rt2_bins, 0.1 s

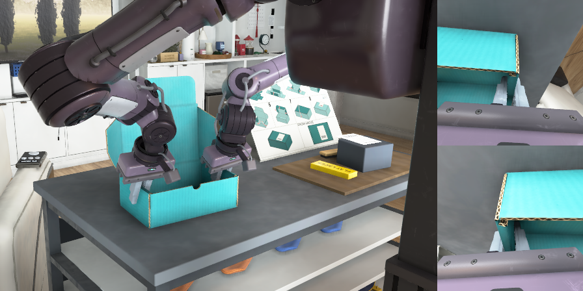R 500 -80 38, 44 -14 -89, 9 99 -11, 13. L 508 147 52, 45 -4 -89, 10 99 1, 9. Base. Camera -388 679 462, 73 -62 -27, -64 -77 2

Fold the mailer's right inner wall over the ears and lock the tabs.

0 128 128 128 128 128 128 190 128 128 128 128 128 128 240 128 128 128
